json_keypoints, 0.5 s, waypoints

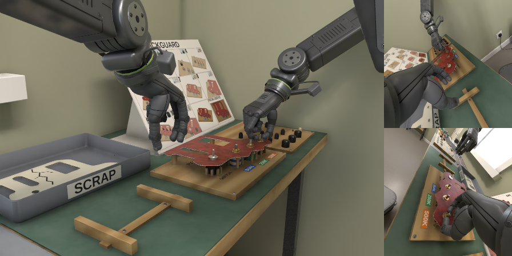R 463 -125 30, 1 7 -100, 9 99 7, 5, tips 14 27 90, 15 51 91, 6 36 58, -8 33 52, -18 33 47. L 383 178 108, 0 0 -100, -38 92 0, 40, tips 13 -13 104, 20 -66 105, 6 -65 105, -8 -34 56, -18 -33 50. Base. Camera -68 461 273, 78 -57 -26, -59 -81 1
{"right": {"points": [462.2, -133.2, 149.3, 462.4, -137.5, 28.7, 464.5, -113.0, 30.4], "thumb": [14.0, 26.6, 89.8], "index": [15.1, 51.3, 90.7], "middle": [5.6, 36.4, 57.8], "ring": [-8.0, 33.3, 52.2], "little": [-17.6, 32.9, 47.1]}, "left": {"points": [383.4, 177.7, 228.1, 371.6, 205.3, 108.2, 394.4, 150.0, 108.1], "thumb": [12.8, -13.1, 104.3], "index": [19.6, -65.7, 105.2], "middle": [5.5, -65.3, 104.9], "ring": [-7.9, -33.8, 55.6], "little": [-17.7, -32.6, 50.0]}, "base": [0.0, 0.0, 0.000]}

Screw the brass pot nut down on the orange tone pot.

{"right": {"points": [468.1, -128.6, 149.2, 472.8, -131.4, 28.6, 451.2, -115.2, 30.4], "thumb": [14.5, 26.0, 90.3], "index": [15.1, 53.0, 90.7], "middle": [5.6, 36.4, 61.0], "ring": [-8.1, 33.4, 54.3], "little": [-17.6, 32.9, 49.3]}, "left": {"points": [384.1, 177.8, 227.9, 372.3, 205.2, 107.9, 395.0, 150.3, 107.9], "thumb": [13.0, -12.8, 104.3], "index": [19.6, -65.1, 105.2], "middle": [5.0, -66.1, 104.9], "ring": [-8.7, -33.9, 55.8], "little": [-17.5, -32.6, 50.1]}, "base": [0.0, -0.1, 0.000]}
